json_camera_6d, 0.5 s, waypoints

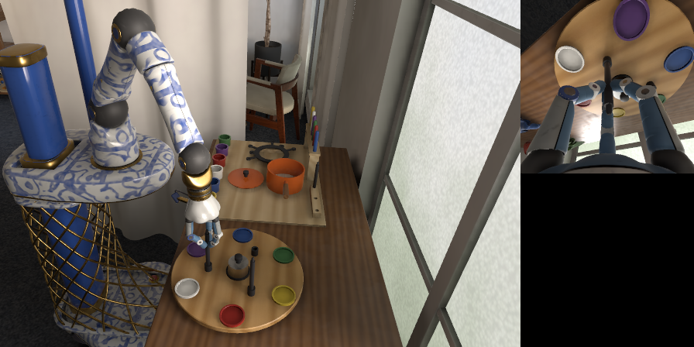R -140 182 1023, 6 87 49, 89 -27 38, 5, tips 0 -11 146, 12 7 146, -7 4 146. Base. Camera 840, 5 -84 -54
{"arm": {"position": [-0.140, 0.182, 1.023], "rotation": [-0.459, -0.417, 0.784, 0.887, -0.270, 0.375], "gripper": 0.005, "thumb": [0.000, -0.011, 0.146], "index": [0.012, 0.007, 0.146], "middle": [-0.007, 0.004, 0.146]}, "base": [0.000, 0.000, 0.000]}

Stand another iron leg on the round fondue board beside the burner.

{"arm": {"position": [-0.140, 0.191, 1.029], "rotation": [-0.459, -0.416, 0.785, 0.887, -0.270, 0.375], "gripper": 0.000, "thumb": [0.002, 0.005, 0.136], "index": [-0.009, -0.007, 0.132], "middle": [0.007, -0.003, 0.137]}, "base": [0.000, 0.000, 0.000]}
